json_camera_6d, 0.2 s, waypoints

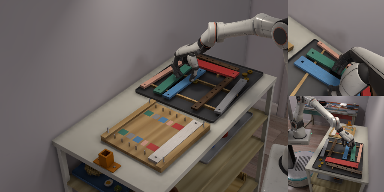R 194 -94 2051, 2 83 56, -77 -35 54, 49, tips 21 31 176, 34 101 178, 9 102 178, -14 57 94, -30 56 84. Base. Camera 1132, -4 -83 -55
{"arm": {"position": [0.194, -0.094, 2.051], "rotation": [-0.642, 0.437, -0.630, -0.766, -0.347, 0.540], "gripper": 0.049, "thumb": [0.021, 0.031, 0.176], "index": [0.034, 0.101, 0.178], "middle": [0.009, 0.102, 0.178], "ring": [-0.014, 0.057, 0.094], "little": [-0.030, 0.056, 0.084]}, "base": [0.000, 0.000, 0.000]}

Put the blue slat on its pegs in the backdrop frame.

{"arm": {"position": [0.197, -0.085, 2.057], "rotation": [-0.635, 0.446, -0.630, -0.772, -0.345, 0.534], "gripper": 0.049, "thumb": [0.021, 0.031, 0.177], "index": [0.034, 0.101, 0.179], "middle": [0.009, 0.102, 0.178], "ring": [-0.014, 0.057, 0.094], "little": [-0.030, 0.056, 0.084]}, "base": [0.000, 0.000, 0.000]}
